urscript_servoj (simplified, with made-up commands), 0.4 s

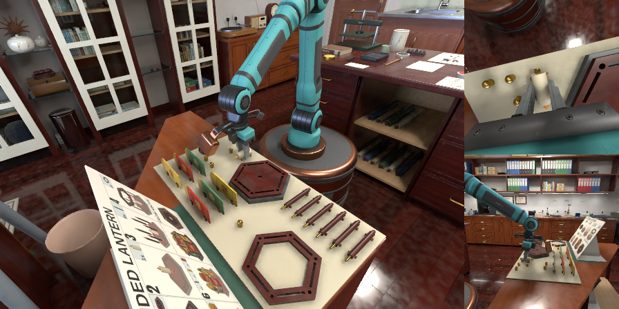R joints -1 7 116 2 65 12, 637 13 32, -14 3 -99, 22 98 0, 27. Base. Camera 1198 474 546, -59 -55 -58, -65 76 -5
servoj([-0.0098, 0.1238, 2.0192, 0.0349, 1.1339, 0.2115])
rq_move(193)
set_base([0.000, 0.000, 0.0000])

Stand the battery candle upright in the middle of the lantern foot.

servoj([-0.0728, 0.1112, 1.9463, 0.0271, 1.2217, 0.1732])
rq_move(255)
